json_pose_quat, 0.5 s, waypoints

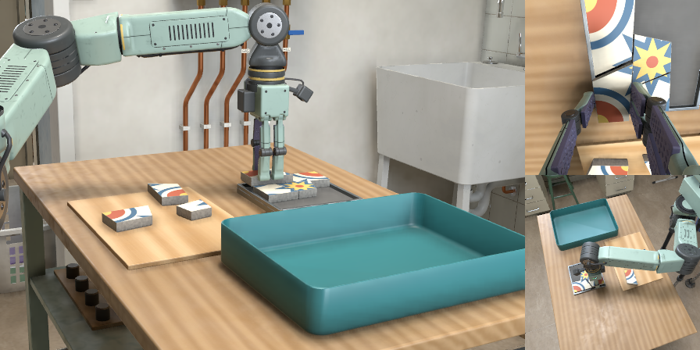R 762 149 55, 0 -1 -100, -14 -99 1, 45. Base. Camera 89 -1000 409, 48 83 -27, 87 -50 3
{"arm": {"position": [0.762, 0.149, 0.055], "rotation": [0.004, 0.998, -0.068, 0.001], "gripper": 0.045}, "base": [0.000, 0.000, 0.000]}

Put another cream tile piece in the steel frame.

{"arm": {"position": [0.764, 0.148, 0.048], "rotation": [0.018, 0.997, -0.069, -0.001], "gripper": 0.036}, "base": [-0.001, 0.000, 0.000]}
